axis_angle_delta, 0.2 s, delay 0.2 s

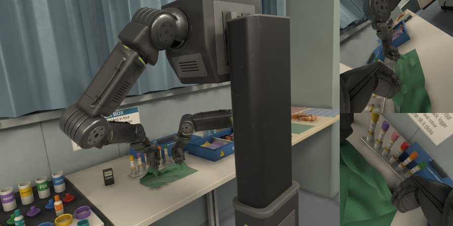R 364 -88 25, -21 0 -98, 98 0 -21, 0, tips 15 37 101, 17 50 105, 3 49 104, -11 46 102, -23 47 92. L 340 71 70, 1 -3 -100, -38 92 -4, 0, tips 12 -37 102, 17 -48 105, 3 -46 104, -11 -43 102, -23 -44 92. Base. Camera -464 632 473, 76 -63 -19, -65 -75 -10

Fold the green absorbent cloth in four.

right position: 0.0 0.0 0.0; gripper: 0.0; thumb: 0.0 1.1 -0.5; index: 0.0 -1.1 -0.4; middle: 0.0 -0.4 -0.2; ring: 0.0 0.0 0.0; little: 0.0 0.0 0.0
left position: 1.1 0.2 0.7; gripper: 0.1; thumb: 0.2 -1.3 -0.6; index: 0.0 1.0 -0.4; middle: 0.1 0.4 -0.2; ring: 0.0 -0.1 0.0; little: 0.0 -0.1 0.0
base: 0.0 0.0 0.0
